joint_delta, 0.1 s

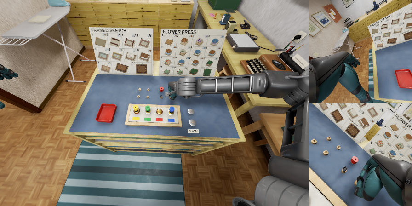R joints 112 62 -124 120 -126 64 -96, 532 -280 906, 0 0 -100, 97 -26 0, 7, tips 18 31 106, 18 61 108, 6 44 64, -10 42 57. L joints 99 53 -61 98 75 -98 40, 560 272 1213, 0 0 -100, -100 0 0, 96, tips 15 12 123, 21 -106 124, 4 -106 125, -13 -107 122. Torso joints 520. Base. Head -24 58. Camera 223 -28 1430, 49 -22 -85, -41 -91 0

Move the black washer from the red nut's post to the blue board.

R484500495490482485505493t499502499i501495498m500500500r500499501 B500500500
